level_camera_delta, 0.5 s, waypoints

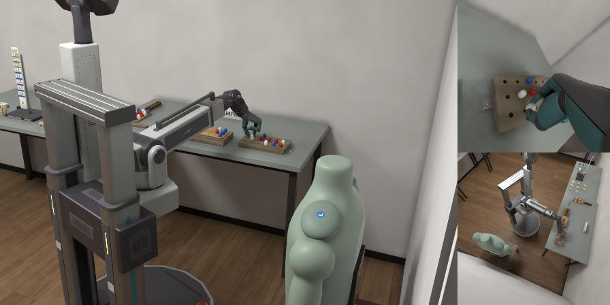R 122 830 2122, 0 100 0, 93 0 38, 0, tips 15 37 121, 16 62 122, 7 33 78, -8 30 71, -16 30 62. Base. Camera 1673, 1 40 92, 100 -2 0

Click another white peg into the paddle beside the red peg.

R420467523500500500501t501516495i502485496m500499493r500499494l500501495 B500500500
